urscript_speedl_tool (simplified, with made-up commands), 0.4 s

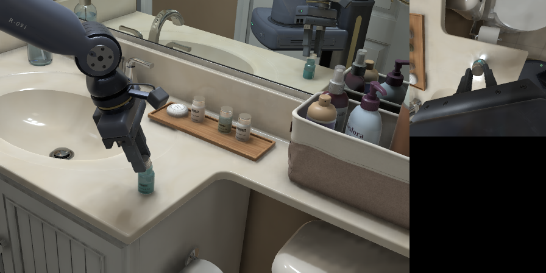R -76 507 789, 31 94 13, -11 17 -98, 27. Camera 578, 4 50 87, 100 -7 0

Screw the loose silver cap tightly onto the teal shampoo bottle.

speedl(in_tool([0.013, -0.006, 0.010, -0.24, -0.39, 0.03]), a=5)
rq_move(254)
